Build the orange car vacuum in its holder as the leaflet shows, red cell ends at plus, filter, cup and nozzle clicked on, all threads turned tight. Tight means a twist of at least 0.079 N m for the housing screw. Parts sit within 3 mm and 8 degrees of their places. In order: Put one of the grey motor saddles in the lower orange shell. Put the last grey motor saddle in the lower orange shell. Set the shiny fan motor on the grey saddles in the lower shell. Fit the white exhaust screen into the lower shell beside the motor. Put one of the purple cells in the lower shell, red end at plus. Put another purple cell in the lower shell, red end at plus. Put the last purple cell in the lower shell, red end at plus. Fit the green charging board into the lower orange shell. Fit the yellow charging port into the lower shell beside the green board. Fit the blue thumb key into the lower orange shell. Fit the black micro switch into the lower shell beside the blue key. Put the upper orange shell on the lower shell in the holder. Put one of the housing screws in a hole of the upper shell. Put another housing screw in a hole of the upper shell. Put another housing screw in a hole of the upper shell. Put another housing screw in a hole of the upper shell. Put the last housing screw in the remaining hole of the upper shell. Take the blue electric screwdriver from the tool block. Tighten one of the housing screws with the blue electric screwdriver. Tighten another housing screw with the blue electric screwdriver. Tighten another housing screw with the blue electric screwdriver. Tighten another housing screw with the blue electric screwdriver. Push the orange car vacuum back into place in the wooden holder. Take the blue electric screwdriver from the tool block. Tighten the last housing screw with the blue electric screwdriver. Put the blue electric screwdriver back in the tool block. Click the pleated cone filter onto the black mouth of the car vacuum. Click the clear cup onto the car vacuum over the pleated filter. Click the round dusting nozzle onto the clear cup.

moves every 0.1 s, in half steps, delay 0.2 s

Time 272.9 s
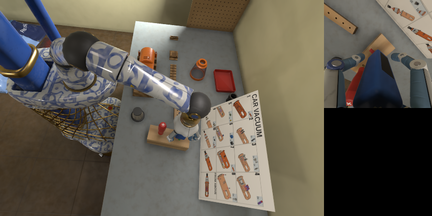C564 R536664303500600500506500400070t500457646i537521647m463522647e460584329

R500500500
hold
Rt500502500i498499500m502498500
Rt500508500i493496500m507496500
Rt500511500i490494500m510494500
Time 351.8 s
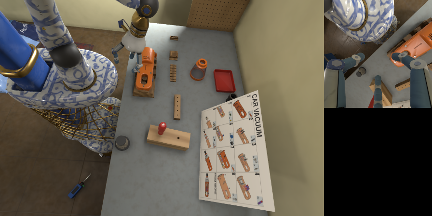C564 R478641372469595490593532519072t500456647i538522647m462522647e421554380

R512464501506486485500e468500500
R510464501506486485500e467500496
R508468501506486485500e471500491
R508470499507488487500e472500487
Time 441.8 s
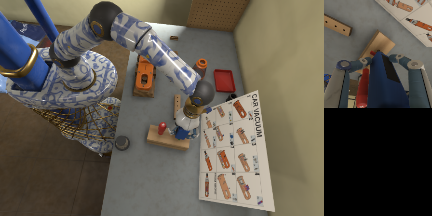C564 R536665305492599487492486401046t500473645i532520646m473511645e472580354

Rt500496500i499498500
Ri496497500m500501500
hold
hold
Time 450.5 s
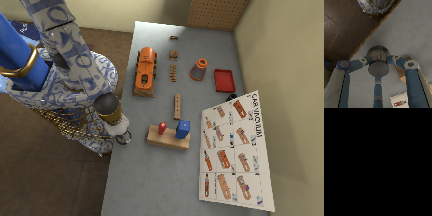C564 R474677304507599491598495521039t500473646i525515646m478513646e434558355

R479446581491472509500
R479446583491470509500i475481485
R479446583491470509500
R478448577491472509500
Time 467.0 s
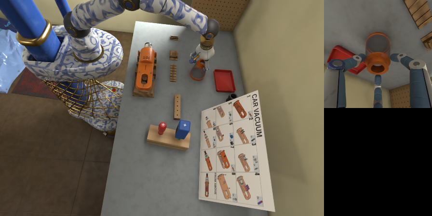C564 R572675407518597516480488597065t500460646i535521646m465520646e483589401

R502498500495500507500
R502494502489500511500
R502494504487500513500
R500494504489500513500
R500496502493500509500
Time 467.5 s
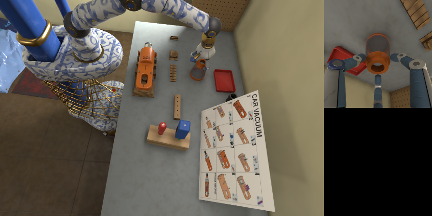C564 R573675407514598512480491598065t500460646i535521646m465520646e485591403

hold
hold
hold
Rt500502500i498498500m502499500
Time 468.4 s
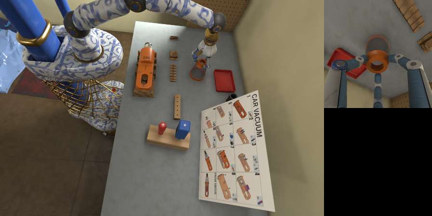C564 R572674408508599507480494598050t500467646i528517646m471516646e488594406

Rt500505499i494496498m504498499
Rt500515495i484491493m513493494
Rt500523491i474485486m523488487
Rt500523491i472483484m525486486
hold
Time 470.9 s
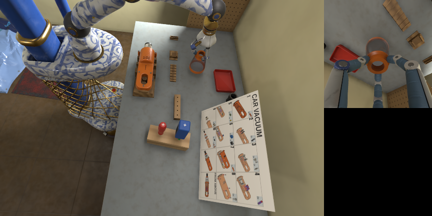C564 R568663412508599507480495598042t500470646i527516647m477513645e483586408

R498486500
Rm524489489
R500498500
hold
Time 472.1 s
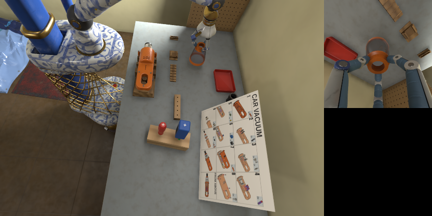C564 R569661426508599507480494598042t500470646i527517647m477514645e483586421

B500517499
hold
hold
Ri471484483m524489489
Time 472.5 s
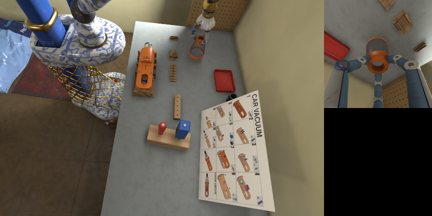C564 R570661437508599507481495598042t500470646i527517647m477514645e484586433

hold
hold
hold
R485498510492502501500
R468500522480504502500
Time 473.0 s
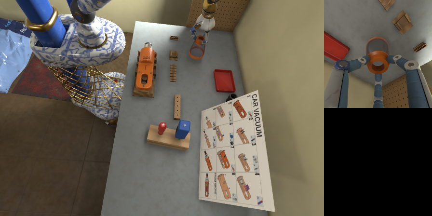C564 R570661437508599507481494598042t500471646i527517647m477514646e484586433

R446498538464506502500
R431500548454508503500
R422498555450508502500
R420500555448508502500
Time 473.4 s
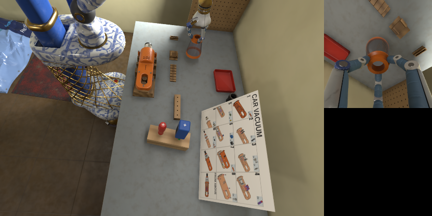C564 R563661440507599492483509598042t500471646i527517647m477514646e479580440

R420500555446508502500
R420502555446508502500
R419502553446508500500
R419502553446508500500
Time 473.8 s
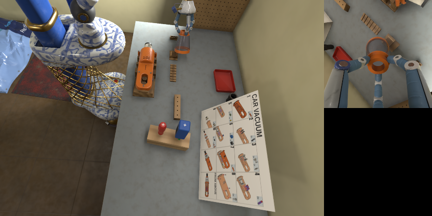C564 R546661451505589455488545589042t500471646i527517647m477515646e470573458

R420506555446508500500
R421510553445508498500
R421522553445508498500
R421536551447506498500i470483483m524490489
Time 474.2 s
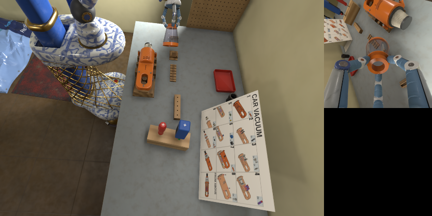C564 R528661461503565424493576565042t500471646i527517647m477515646e466576475

R429556546451506497500
R434574542456506499500
R440590537460504499500
R447590526466502498500
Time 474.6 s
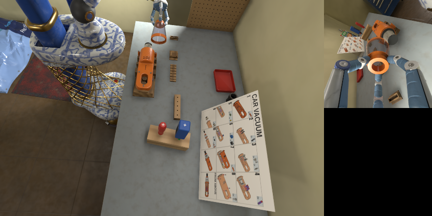C564 R511668472501532405498595532042t500471646i526518647m477515646e467589494

R464564502478502498500
R482532482488500499500
R492512481496500500500i469483482
R495506491
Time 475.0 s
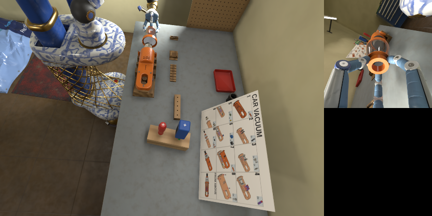C564 R500685476500507400500600507042t500471646i526518647m477515646e468611508

hold
hold
hold
R501498494
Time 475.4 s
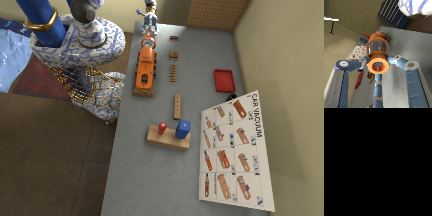C564 R499686474500505400500600505042t500472646i526518647m477515646e468613508

R498496486
R493492473502498500500
R488492461504494500500
R485490455504492500500
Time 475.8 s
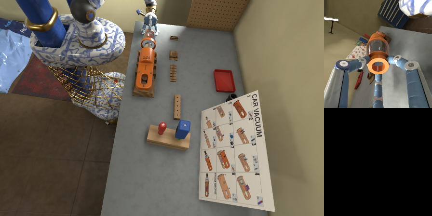C564 R499686472500505400500600505042t500472646i526518647m477515646e469612507

R483490458506492499500
R484490464506492499500
R485492472504492500500
R490494479
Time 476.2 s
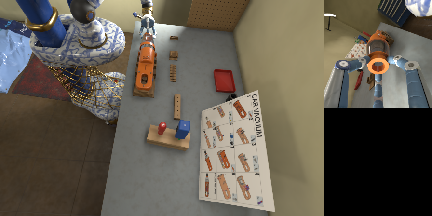C564 R496684462506509401500600509042t500472646i526518647m477515646e467604505

R496496484
R499500488
R499500490
R503502494t501519492i469482480m524491489
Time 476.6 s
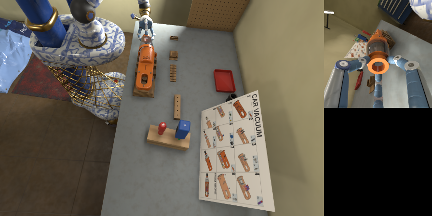C564 R494683458509510401500599511042t500472646i526518647m477515646e466600503

R509504495
R513506494i470482481
R513508494500502500500
R513508494498508500500
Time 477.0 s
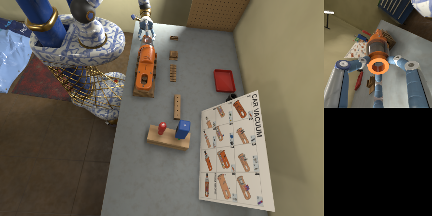C564 R495684457509510401500599510043t500472646i526518647m477516646e466600503

R513508494494510501500
R513508492494512503500
R509504489496510502500
R504502485498506500500t501517493i469481480
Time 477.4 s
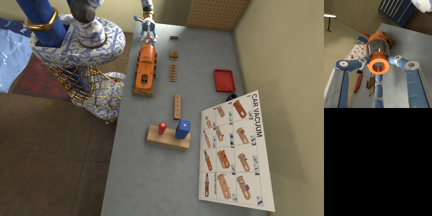C564 R498686457504506400500600506043t500473645i526519647m477516646e469604503

R500498482i469481481m524489490
R496498484t500519492i472481484m523483487
R498500480
hold
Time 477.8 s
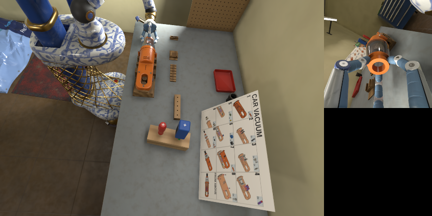C564 R498686456500505400500600505043t500472645i526519647m477516645e471607503

R500500480
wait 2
R498500486
R499500492
R500500498
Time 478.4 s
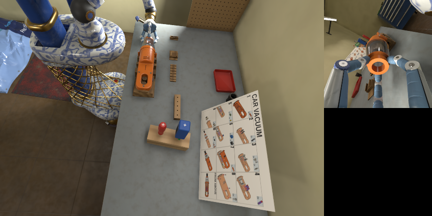C564 R498686456499505400500600505043t500471645i526518647m477514645e471607503

R500500504
R501500508
R501500512
R501500510
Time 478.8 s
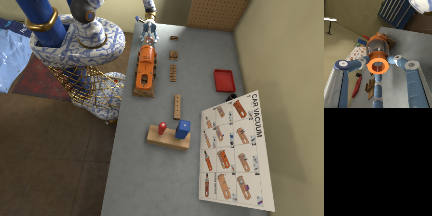C564 R498686456499505400500600505042t500471646i526518647m477514645e471607503

Ri475484487
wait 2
R500500502t500511496i486492494m512492495
R500500498t500501500i499500500m501500500
R500498498t500499500i501501500m499500500
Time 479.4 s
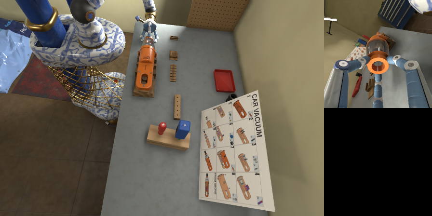C564 R498686457500505400500600505041t500471646i525516646m477514645e471607503

Rt500499500i502501500m499501500
R500500502t500498500i502501500m499501500
R499500510t500497500i502501500m498501500
R500498522t500491500i508504500m491504500
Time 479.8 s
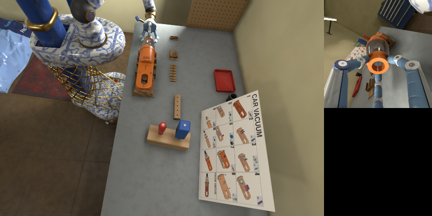C564 R498686457500505400500600505046t500469646i527518647m475516646e471607503

R499498530i508503500m491504501
R499498530
R501498526
R500498514i501500500m498501500
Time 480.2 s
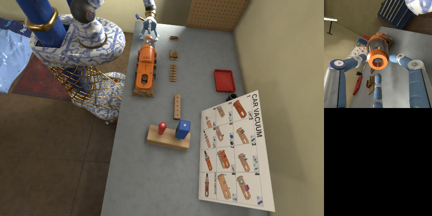C564 R498686462500505400500600505062t500461646i534521647m467519646e470608504

Rt500499500
hold
hold
R519490506t500502500i497498499m503498499
R541478509502500498500t500509498i488493497m512493497
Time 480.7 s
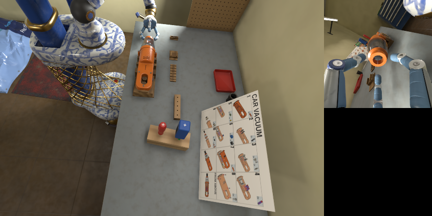C564 R498685464500505400500600505066t500459646i535521647m465520646e470609505

R571466502505498491500t500502500i496497499m504498499
R593460489510494483500t500498501i502501501m498501501
R601464468513494476500
R601470452515494472500t500498501
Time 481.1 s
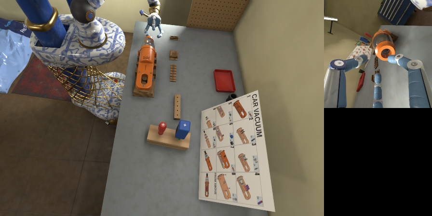C564 R507681466500507400503600507051t500465645i528516645m472516645e471607503

R600476442519492468500
R596478437522490465500
R591480435526490461500
R585484434527492457500
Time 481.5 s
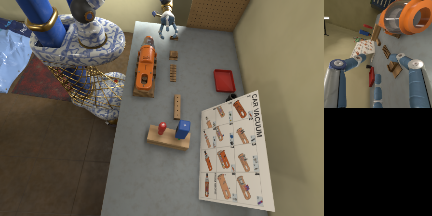C564 R529675457506518402522596519062t500460647i534519647m466519646e476602495

R579488433531494454500
R575488431533494454500
R570490428537494452500
R564494424539496451500
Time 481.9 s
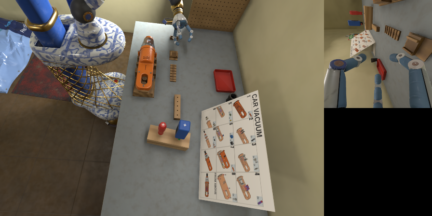C564 R549672443518534408548579538062t500461647i534520647m466519646e479595486

R559496419539498453500
R557498415539498455500
R555500413539498455500
R552502410541500457500
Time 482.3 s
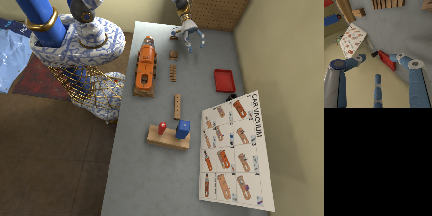C564 R564671427534548420570544556062t500461647i534520647m466519646e479588475

R552502408540500461500
R554504403538500463500
R556504403535500468500
R559504399531500472500
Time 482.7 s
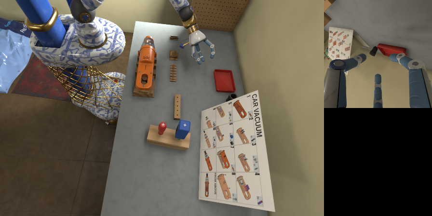C564 R577671408550557435578504563062t500461647i534520647m466519646e482586464

R563506396528498477500
R565510398524498479500
R570516404520498484500
R569524412515498486500
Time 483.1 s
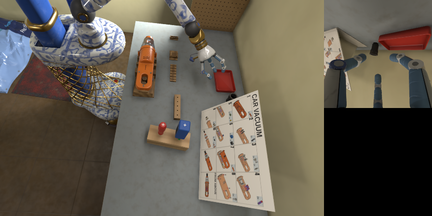C564 R590673387561559447576474559062t500461647i534520647m466519646e489592449

R553522434509500491500
R536522464
R520514484
R511508493
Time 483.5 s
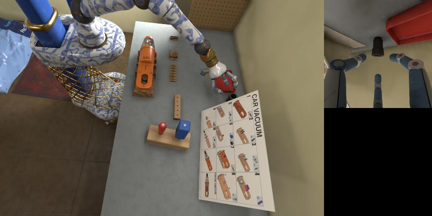C564 R604678370566559454574461555062t500461647i534520647m466519646e493604423

R504502498500498498500
R500502500
hold
hold
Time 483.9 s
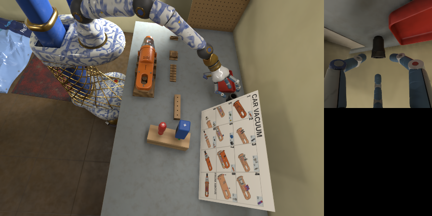C564 R606680367567559454573460555062t500461647i534520647m466519646e494609419

hold
R508506495
R515512490
R524520485
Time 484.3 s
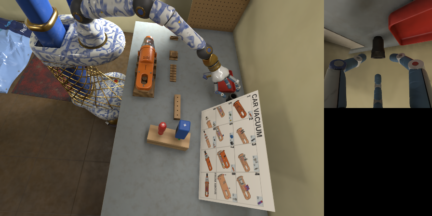C564 R607680367567559454573460555062t500461647i534520647m466519646e494609419

R530524483
R528524481
R522518483
R515512490
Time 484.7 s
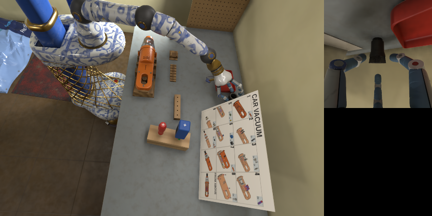C564 R612685364566559454573460555062t500461647i534520647m466519646e495620415

R508506495
R504502498
hold
hold
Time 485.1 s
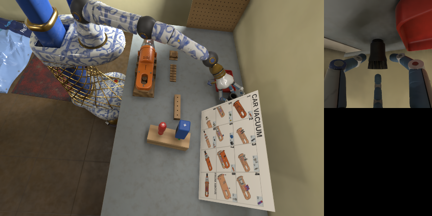C564 R615687362567559454573460555062t500461647i534520647m466519646e497631413

hold
Rt500503500i497498500m502499500
Rt500509500i493496500m507496500
Rt500513500i489494500m510494500
Rt500512500i490494500m510494500
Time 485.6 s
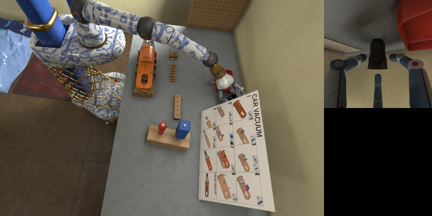C564 R615687362567559454573460555060t500462647i533519647m467519646e497632413

Rt500503499i497498499m503498499
Rt500504498i494494497m504498498
Rt500507496i490491494m507496496
Ri490492496
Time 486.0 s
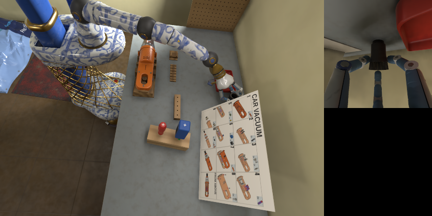C564 R615687362567559454573460555043t500470647i526517647m476514646e497632413

Rt500510497i490491496m507496498
hold
Ri492489497m502499500
hold
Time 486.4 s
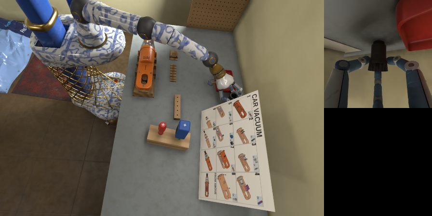C564 R615687362567559454573460555036t500471646i524517646m482510643e497632413

hold
R500496500i492488496m502499499
R498490500
R498484502
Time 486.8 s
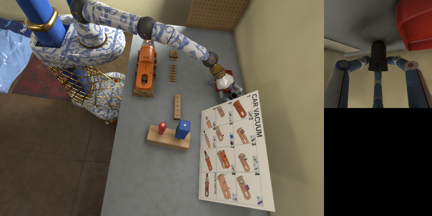C564 R615687362567559454573460555036t500471646i524517646m483510644e497632413

R496478504
R493474509i492487495
R489470511
R486472516
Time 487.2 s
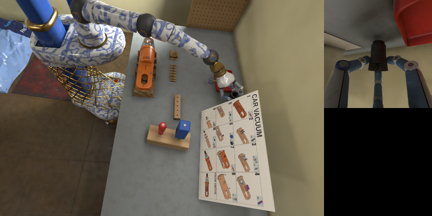C564 R614683363567559454573460555036t500471646i524516646m483510643e496628413

R486476516
R489482511
R493492507
Ri492487496m501500500
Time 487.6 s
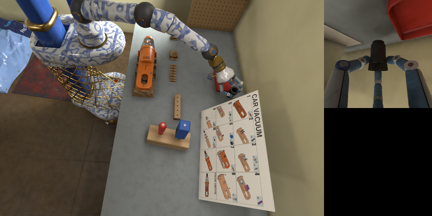C564 R612678366567558454573460555036t500471647i525516646m483510643e495617415

hold
hold
R486498518
R468498540
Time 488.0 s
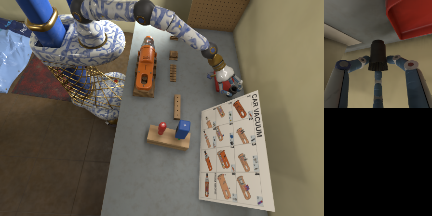C564 R611677366567559454573460555036t500471647i526515647m483510643e494615416

R447500566
R431510582
R430510578500502502500
R439504567
